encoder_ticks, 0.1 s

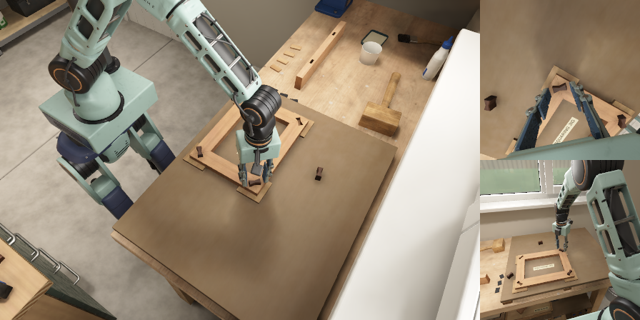R joints -19 34 -14 98 10 50 45, 535 73 96, 0 -1 -100, -70 -71 1, 47. Torso joints 402. Base. Camera 754 -329 864, -31 46 -83, 83 55 0
1834,2432,1890,3163,2158,2613,2566,47,402,0,0,2048

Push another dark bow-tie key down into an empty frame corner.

1834,2420,1894,3146,2148,2641,2549,47,402,0,0,2048
